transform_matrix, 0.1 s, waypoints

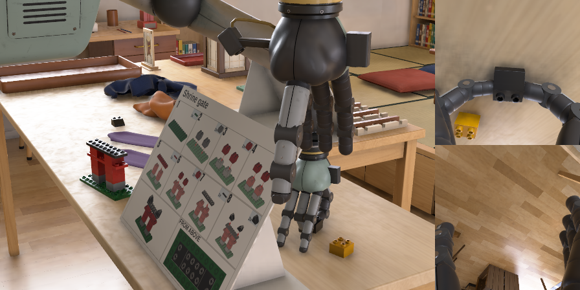R 202 -504 1114, 1 0 -100, 82 58 1, 126, tips 0 -75 145, 23 74 147, 0 74 147, -23 74 147. L 538 -112 785, 2 -7 -100, 90 44 -1, 26, tips 0 23 128, 23 -94 137, 0 -20 130, -23 -91 139. Base. Camera -175 -981 1336, 47 82 -32, 87 -50 -1
right matrix: -0.577 0.817 0.010 0.202 0.817 0.577 -0.005 -0.504 -0.010 0.006 -1.000 1.114; gripper: 0.126; thumb: 0.000 -0.075 0.145; index: 0.023 0.074 0.147; middle: 0.000 0.074 0.147; ring: -0.023 0.074 0.147
left matrix: -0.439 0.898 0.017 0.538 0.896 0.439 -0.067 -0.112 -0.068 -0.015 -0.998 0.785; gripper: 0.026; thumb: 0.000 0.023 0.128; index: 0.023 -0.094 0.137; middle: 0.000 -0.020 0.130; ring: -0.023 -0.091 0.139
base: 0.000 0.000 0.000

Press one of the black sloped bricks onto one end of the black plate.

right matrix: -0.586 0.810 0.008 0.202 0.810 0.586 -0.005 -0.505 -0.008 0.003 -1.000 1.114
left matrix: -0.439 0.898 0.027 0.535 0.896 0.439 -0.067 -0.098 -0.072 -0.005 -0.997 0.803; gripper: 0.011; thumb: 0.000 0.011 0.123; index: 0.023 -0.089 0.141; middle: 0.000 0.000 0.119; ring: -0.023 -0.081 0.143
